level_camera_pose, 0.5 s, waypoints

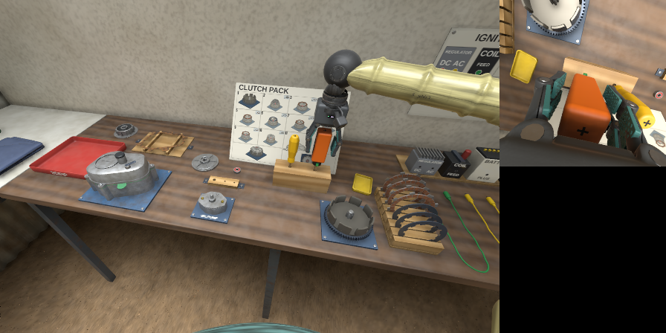R 224 402 561, -1 100 0, -97 -1 24, 64. Base. Camera 571, 0 65 76, 100 0 0
R556600390499600500403499524064 B500500500

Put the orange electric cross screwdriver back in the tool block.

R555583389
